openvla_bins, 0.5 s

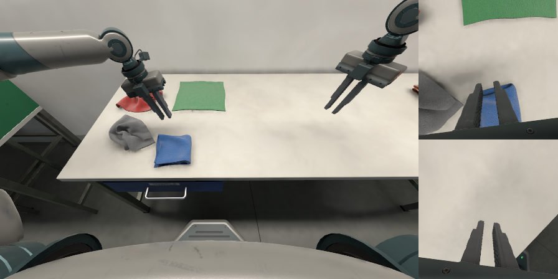R 449 -115 506, 0 61 79, 50 68 -53, 18. L -180 -100 571, 26 59 76, 97 -16 -20, 22. Base. Head 0 52. Camera 1290, 0 -61 -79

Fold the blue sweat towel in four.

88 119 146 130 136 139 42 129 118 140 136 146 165 51 128 128 128 128 128
